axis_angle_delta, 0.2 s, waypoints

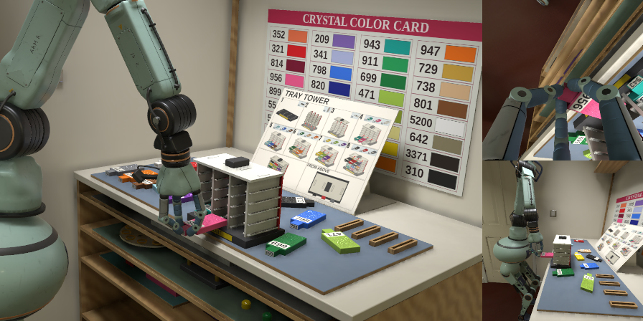R 227 -267 48, 13 0 -99, 99 6 13, 13, tips 0 -8 143, 17 7 146, -17 7 147. Base. Camera -471 -1240 527, 64 73 -26, 76 -65 5

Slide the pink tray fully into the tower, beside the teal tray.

position: -0.6 0.2 0.0; rotation: 0.01 0.00 -1.00 0.9; gripper: 0.0; thumb: 0.1 0.7 -0.4; index: -3.2 -0.5 -1.9; middle: 3.0 -1.2 -2.0
